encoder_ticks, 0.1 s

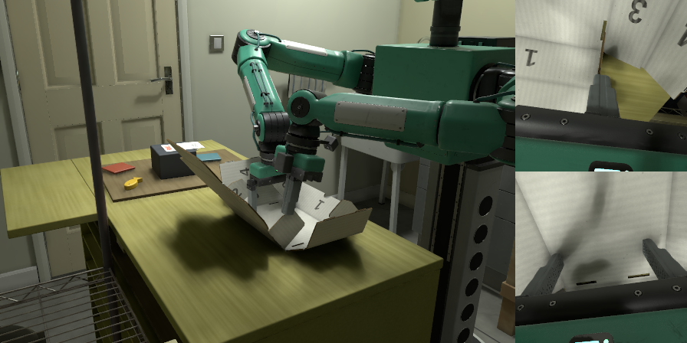R joints 104 19 -120 98 101 -64 163, 562 -46 15, 0 0 -100, 100 0 0, 107. L joints 90 34 -90 99 -102 85 -115, 640 137 98, 22 1 -97, -1 100 1, 0. Torso joints 657. Base. Camera 1119 845 463, -47 -82 -32, -87 50 0
3235,2260,688,3166,3197,1323,3907,107,3074,2440,1027,3170,890,3016,741,0,657,0,0,2048

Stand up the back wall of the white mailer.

3227,2258,680,3165,3183,1335,3920,107,3068,2464,1019,3252,845,3007,804,0,656,0,0,2048
